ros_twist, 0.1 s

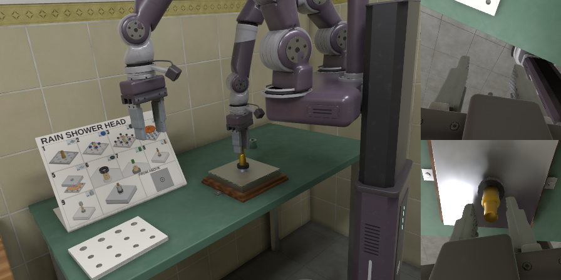R 283 88 130, 1 0 -100, 1 -100 0, 38. L 261 492 311, 0 -1 -100, -1 -100 1, 52. Base. Camera -315 974 510, 61 -73 -31, -79 -61 -10

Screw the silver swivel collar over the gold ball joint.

right_twist: {linear: {x: 0.007, y: -0.002, z: 0.068}, angular: {x: 0.00, y: 0.00, z: 0.00}}
right_gripper: {position: 0.038}
left_twist: {linear: {x: 0.000, y: 0.000, z: 0.000}, angular: {x: 0.00, y: 0.00, z: 0.00}}
left_gripper: {position: 0.052}
cmd_vel: {linear: {x: 0.000, y: 0.000}, angular: {z: 0.00}}
